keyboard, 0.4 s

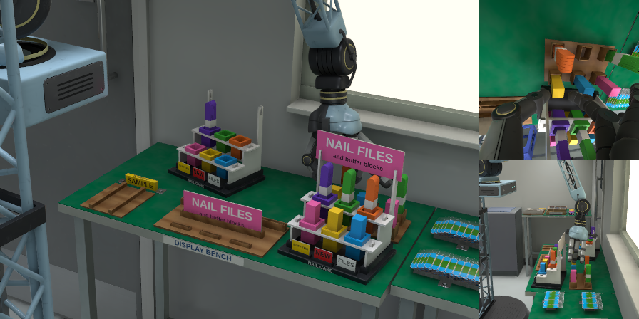R 234 719 1506, 8 97 -21, 90 -16 -41, 34, tips 0 -30 176, 30 125 157, 0 28 178, -30 122 159. Camera 1605, 1 41 91, 100 -2 0

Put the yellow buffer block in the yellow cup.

> f9 x15 thumb 0 6 0 middle 0 -7 0
